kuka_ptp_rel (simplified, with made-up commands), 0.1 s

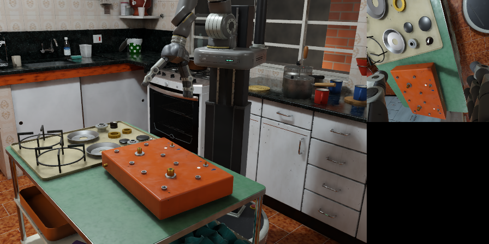R joints 17 12 12 144 -45 8 -101, 470 -52 251, 34 -7 -94, -66 69 -29, 152, tips 0 -92 176, 30 90 178, 0 90 178, -30 90 178. Torso joints 942. Base. Camera 1651 640 545, -84 -44 -31, -47 88 1

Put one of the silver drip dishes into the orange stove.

PTP_REL {A1 0.80, A2 0.92, A3 0.17, A4 -0.15, A5 3.64, A6 -2.00, A7 3.57}
